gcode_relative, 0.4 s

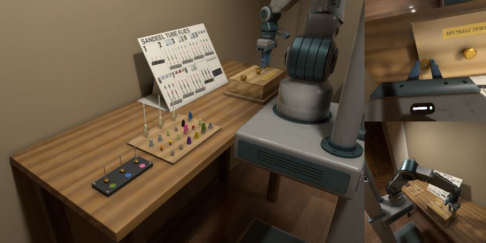R 357 -444 91, 0 0 -100, 9 100 0, 27. Base. Camera -131 835 480, 54 -71 -46, -80 -60 -3

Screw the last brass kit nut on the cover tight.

G91 G1 X0.0 Y0.4 Z-0.7 A-0.2 B-0.1 C-0.4 S0.2
